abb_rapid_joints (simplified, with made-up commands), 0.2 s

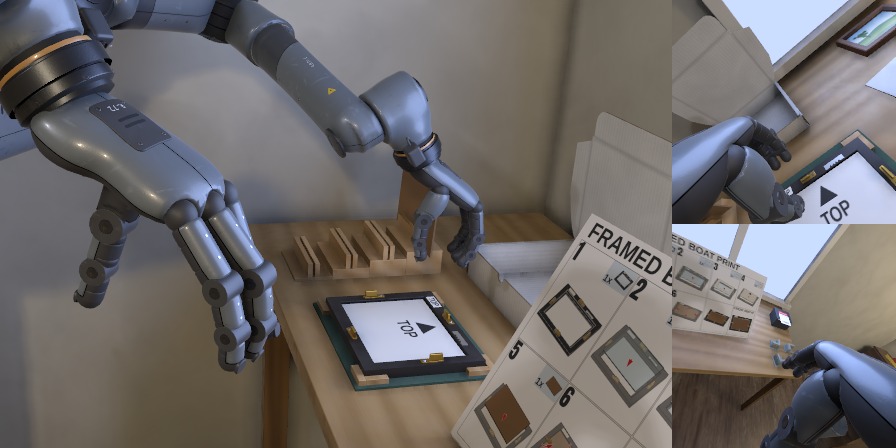R joints 38 92 -22 113 -101 70 -145, 528 -274 341, 0 0 -100, 100 0 0, 96, tips 17 -13 122, 29 106 123, 6 107 125, -18 107 121. L joints 23 83 -44 112 46 -64 82, 544 411 126, -11 -8 -99, -81 -57 14, 42, tips 17 -17 124, 26 -75 125, 6 -75 125, -15 -76 121. Torso joints 749. Base. Camera 788 -700 587, -32 88 -35, 93 36 5
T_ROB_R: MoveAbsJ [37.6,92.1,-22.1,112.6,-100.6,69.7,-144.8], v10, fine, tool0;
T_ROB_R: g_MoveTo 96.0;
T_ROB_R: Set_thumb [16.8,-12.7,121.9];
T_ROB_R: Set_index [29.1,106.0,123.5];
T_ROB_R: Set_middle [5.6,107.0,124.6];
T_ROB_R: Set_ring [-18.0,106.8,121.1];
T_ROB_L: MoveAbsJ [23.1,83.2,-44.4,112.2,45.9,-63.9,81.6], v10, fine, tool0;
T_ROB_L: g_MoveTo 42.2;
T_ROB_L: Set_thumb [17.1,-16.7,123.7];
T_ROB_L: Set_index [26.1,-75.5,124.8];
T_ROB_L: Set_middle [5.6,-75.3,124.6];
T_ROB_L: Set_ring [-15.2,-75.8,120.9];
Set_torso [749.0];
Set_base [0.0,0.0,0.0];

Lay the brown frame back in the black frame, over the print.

T_ROB_R: MoveAbsJ [37.5,92.1,-22.1,112.6,-100.6,69.6,-144.9], v10, fine, tool0;
T_ROB_L: MoveAbsJ [20.6,93.2,-42.3,114.4,52.3,-58.3,79.6], v300, fine, tool0;
T_ROB_L: g_MoveTo 29.4;
T_ROB_L: Set_thumb [17.1,-24.7,123.7];
T_ROB_L: Set_index [25.1,-70.5,124.8];
T_ROB_L: Set_middle [5.6,-69.4,124.6];
T_ROB_L: Set_ring [-15.2,-70.8,120.9];
